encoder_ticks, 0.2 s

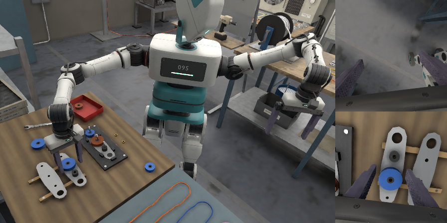R joints 79 51 -74 72 -99 95 -31, 547 -388 47, 1 0 -100, 77 -64 0, 68. L joints -12 125 18 96 124 -90 16, 399 429 242, 0 0 -100, 0 -100 0, 128. Torso joints 370. Base. Camera 1155 -7 845, -79 -3 -61, -11 99 9
2949,2628,1210,2867,922,3128,1696,68,1917,3466,2256,3143,3459,1023,2225,128,370,0,0,2048

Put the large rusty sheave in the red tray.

2963,2670,1223,2958,942,3170,1746,73,1918,3465,2256,3144,3459,1023,2225,128,370,0,0,2048
